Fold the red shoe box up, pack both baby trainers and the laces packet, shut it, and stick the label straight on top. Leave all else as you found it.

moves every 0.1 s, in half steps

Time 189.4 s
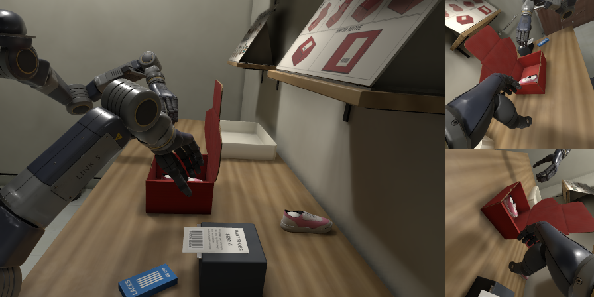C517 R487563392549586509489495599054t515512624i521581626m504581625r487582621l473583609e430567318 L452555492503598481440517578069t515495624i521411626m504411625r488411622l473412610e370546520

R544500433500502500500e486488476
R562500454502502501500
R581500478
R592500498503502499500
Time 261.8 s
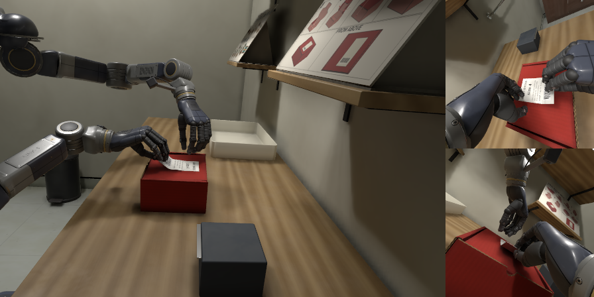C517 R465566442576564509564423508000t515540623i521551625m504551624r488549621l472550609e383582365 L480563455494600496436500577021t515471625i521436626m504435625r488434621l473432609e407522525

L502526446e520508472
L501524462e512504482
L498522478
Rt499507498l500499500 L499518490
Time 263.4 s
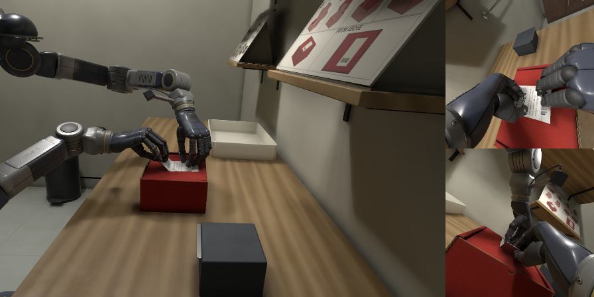C517 R465567442576564509564423508000t514539624i521551625m505551624r488550621l472549609e383582365 L481569445496600495436501577018t516470624i521436625m504438624r488434621l473432609e411525521

Rt500503499i500498500m500499500 Lt499500500m500494503
Rt500499500i500501500m500501500r500501500 Lt499501500m500493503
Rt500498500i500502500m500502500r500502500l500502500 Lt500501501m500493504
Rt500497500i500504500m500504500r500504500l500504500 Lm500492504
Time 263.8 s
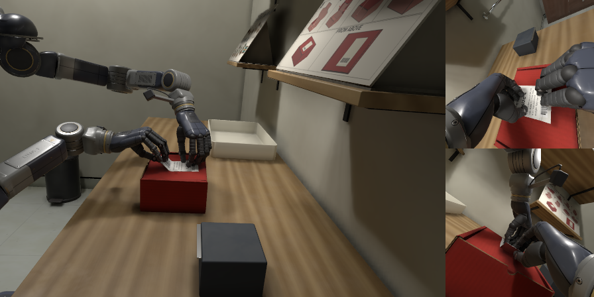C517 R465567442576564509564423508000t514537624i521551625m505551624r488551621l472549609e383582365 L481569445496600495436501577019t515471624i521435625m504437624r488434621l473432609e411525521

Rt500496500i500505500m500505500r500505500l500505500
Rt500492500i500509500m500509500r500509500l501510500 Lm500491504
Rt500492500i500508501m500508501r500510501l500511500 Lt500501500
Rt501493500l500507500 Lm499491504
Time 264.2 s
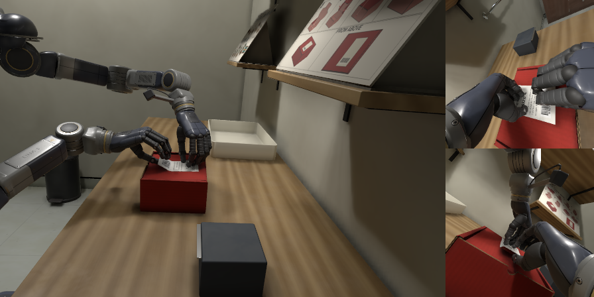C517 R465567442576564509564423508016t515529624i521560625m505560625r488560621l473559609e383582365 L481569445496600495436501576019t515470625i521435625m504437624r488434621l473432609e410525521

Ri500503500l500507500 Lm499490504
R498498499m500501500l500504500
Lm499489505
hold
Rt500501500r499500500 Lm500489505
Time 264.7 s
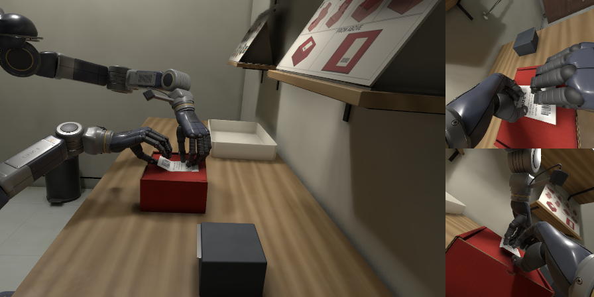C517 R465567442576564509564423508022t515526624i521563625m505563625r488563622l472566609e383582365 L481569445496600495436501576020t515471625i521435625m504437625r488434621l473432609e410525521

Lm500488505
R496498498
R494496499t500501500
R492496498t500501500 Lm499487505
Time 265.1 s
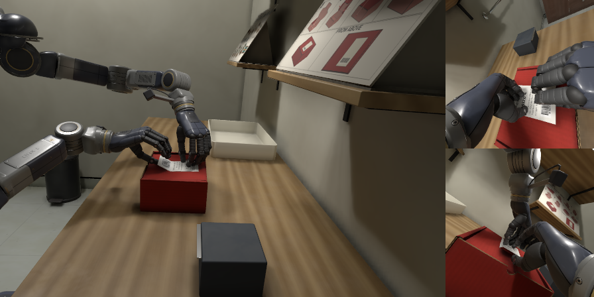C517 R464567442576564509564423508021t515527625i521563625m505563625r487563622l472566609e383582365 L481569446496600495436501576020t515471625i521435625m504437625r488434621l473432609e410525521

R489498499t500502500
R485498498 Lm499486505
R488502498t500503500
R489502496t500502500
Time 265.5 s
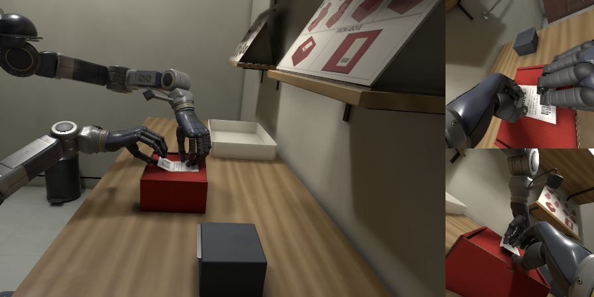C517 R462567442576564510564423508018t515530624i521563625m505563625r487563622l472566609e381582365 L481569446496600495436501576020t515471625i521435625m504436625r488434621l473432609e410525521

R486502497 Lm500486505
R483500498
R483500498
R486500497
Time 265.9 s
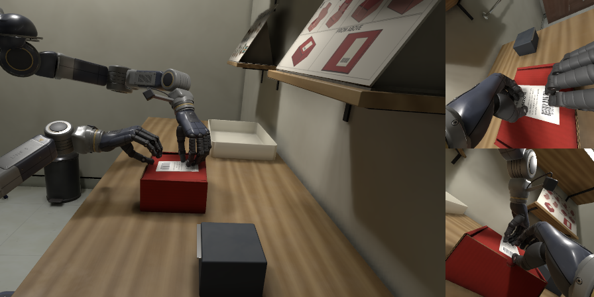C517 R458567441576564509564423508017t515531624i521563625m505563625r487563622l472566609e377584365 L481569446496600495435501576020t515471625i521435625m504436625r488434621l473432609e410525521

R489502496 Lm499485505
hold
R498500499
hold
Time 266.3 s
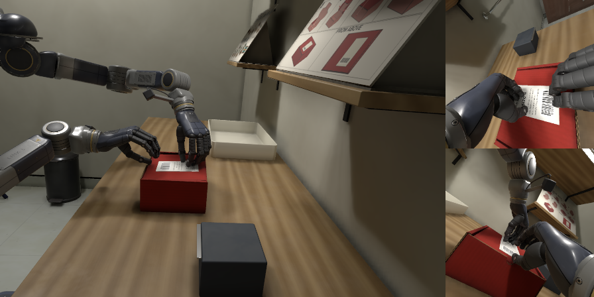C517 R457567441576564509564423508017t515531624i521563625m505563625r487563622l472566609e375584365 L481569446496600495435501576020t515471625i521435625m504436625r488434621l473432609e410525521

hold
Lm499484505
hold
R501500498
hold
R503500499
hold
R501500498 Lm499483505
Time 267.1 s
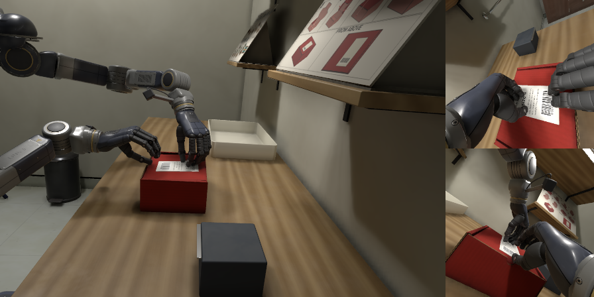C517 R457567441576564509564423508017t515531624i521563625m505563625r487563622l472566609e376584365 L481569446496600495436501576021t515471625i521435625m504436625r488434621l473432609e410525521

R499500497
R498498492 L496510500
R495492479500498504500 L489502499
R491484463500496509500 L480496496503500504500m500484505
